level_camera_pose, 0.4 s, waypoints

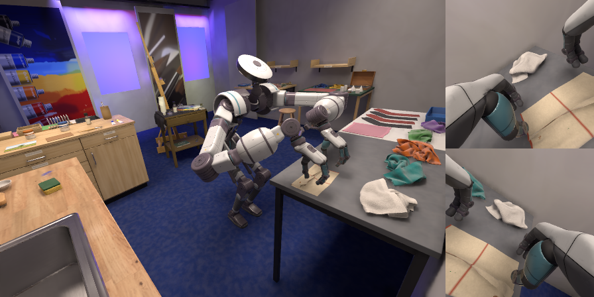R 372 534 797, 2 100 -1, 65 -1 -76, 39, tips 21 28 153, 30 88 154, 6 88 155. L 525 537 938, 0 100 0, -65 0 76, 39, tips 21 -28 153, 30 -88 154, 5 -88 155. Base. Camera 1407, -3 41 91, 100 8 0
R593634449502600499565499424039t500500500i500500500m500500500 L631634485500600500435500576039t500500500i500500500m500500500 B500500500

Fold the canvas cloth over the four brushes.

R594635449501600499565499424025t501508499i500494499m500496499 L632636484500600500435500576028t500493499i500503499m500504499
